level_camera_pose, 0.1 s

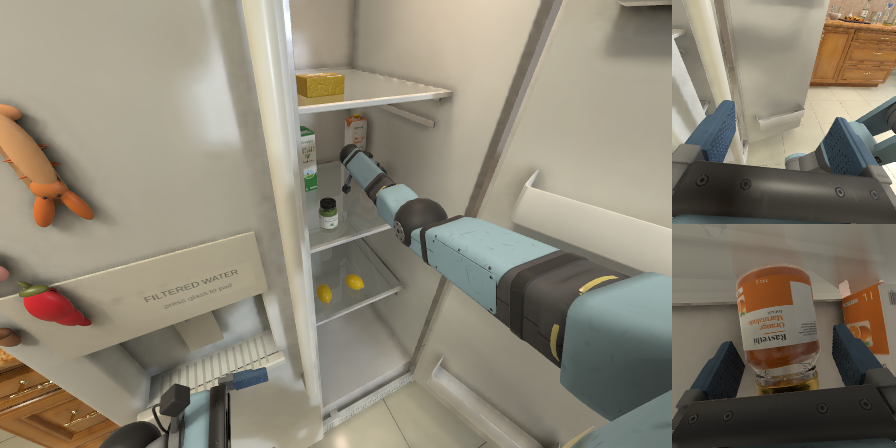R 131 429 898, 47 62 63, -80 0 60, 94. L -110 462 140, 95 7 31, 30 10 -95, 94. Camera 503, 0 60 80, 100 0 0
R533607474547562563420500560094 L473616285595507531530510405094

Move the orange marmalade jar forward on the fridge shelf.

R533608475547562563420500560094 L473615285
